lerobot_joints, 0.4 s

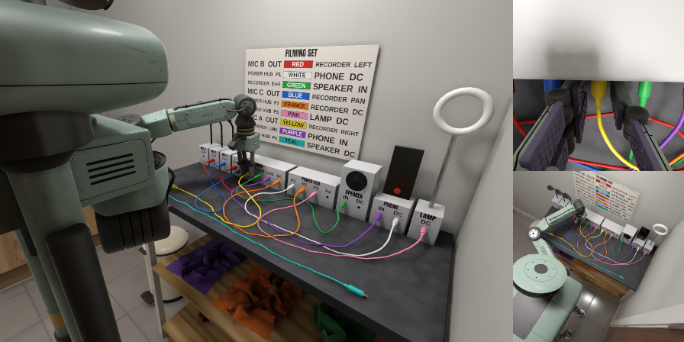R joints -69 100 77 100 -99 -96 -34, 723 154 902, 10 0 -99, 3 -100 0, 22. Torso joints 584. Base. Camera 59 -414 1252, 73 58 -37, 63 -78 3
{"j1.pos": -69.2, "j2.pos": 100.1, "j3.pos": 77.2, "j4.pos": 100.0, "j5.pos": -99.1, "j6.pos": -95.6, "j7.pos": -34.2, "grip.pos": 18, "t1.pos": 583.7, "forward.pos": 0.0, "left.pos": 0.0, "turn_left.pos": 0.0}

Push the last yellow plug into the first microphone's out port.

{"j1.pos": -73.6, "j2.pos": 102.3, "j3.pos": 74.1, "j4.pos": 102.0, "j5.pos": -102.0, "j6.pos": -97.7, "j7.pos": -38.0, "grip.pos": 18, "t1.pos": 584.2, "forward.pos": 0.0, "left.pos": 0.0, "turn_left.pos": 0.0}
